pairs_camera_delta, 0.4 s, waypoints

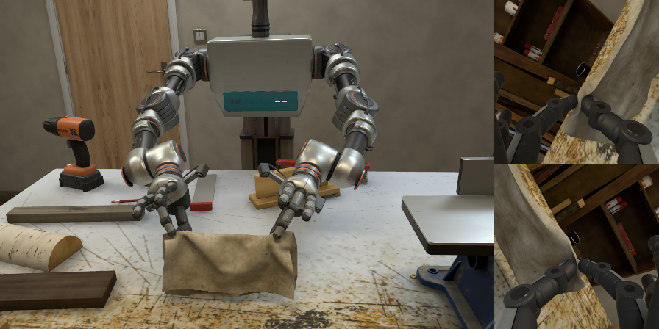R -135 124 820, 20 58 -79, -48 -64 -59, 0, tips 0 -9 145, 23 80 144, 0 9 147, -23 80 144. L 56 123 794, -41 57 -71, -31 65 70, 0, tips 0 12 146, 23 -80 144, 0 -5 148, -23 -80 144. Base. Camera 535, -4 -94 -35

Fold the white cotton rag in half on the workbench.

R: position x=+5 y=+16 z=+30 rotation rx=+7.9 ry=-1.9 rz=-0.1 thumb thumb_x=+0 thumb_y=+7 thumb_z=-3 index index_x=+0 index_y=-1 index_z=+0 middle middle_x=+0 middle_y=-12 middle_z=-5 ring ring_x=+0 ring_y=+0 ring_z=+0 | L: position x=+2 y=+17 z=+31 rotation rx=+7.9 ry=+2.0 rz=-1.5 thumb thumb_x=+0 thumb_y=-10 thumb_z=-4 index index_x=+0 index_y=+0 index_z=+0 middle middle_x=+0 middle_y=+13 middle_z=-6 ring ring_x=+0 ring_y=+1 ring_z=+0 | base forward=+0 left=+0 turn_left=+0.0
